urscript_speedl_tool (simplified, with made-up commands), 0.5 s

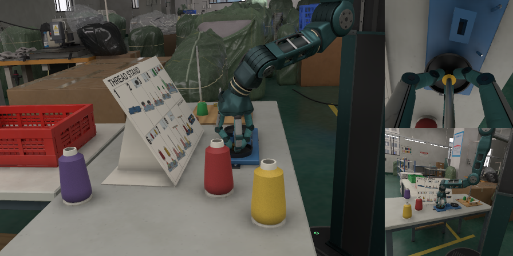R 101 367 980, 0 100 0, 88 0 -47, 18, tips 0 -17 152, 15 9 152, -15 9 151. Base. Camera 1145, -2 30 95, 100 6 0

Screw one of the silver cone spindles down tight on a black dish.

speedl(in_tool([0.001, -0.001, 0.000, 0.00, -0.02, 1.96]), a=5)
rq_move(249)
set_thumb([0.000, 0.000, 0.000])
set_index([0.000, 0.000, 0.000])
set_middle([0.000, 0.000, 0.000])
set_base([0.000, 0.000, 0.000])
